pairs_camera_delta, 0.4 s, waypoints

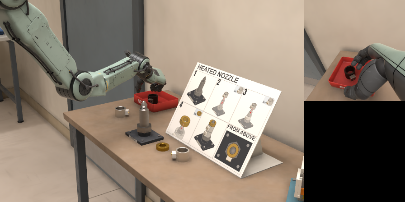R -22 -57 1954, -30 56 77, 86 -18 47, 64, tips 19 14 148, 31 98 150, 8 97 150, -13 49 80. Camera 1561, -1 -94 -34

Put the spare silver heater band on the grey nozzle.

position x=-29 y=+14 z=-44 rotation rx=-1.0 ry=-24.0 rz=-9.1 grip=+1 thumb thumb_x=+0 thumb_y=+0 thumb_z=+1 index index_x=+0 index_y=+0 index_z=+0 middle middle_x=+0 middle_y=+0 middle_z=+0 ring ring_x=+0 ring_y=+0 ring_z=-1
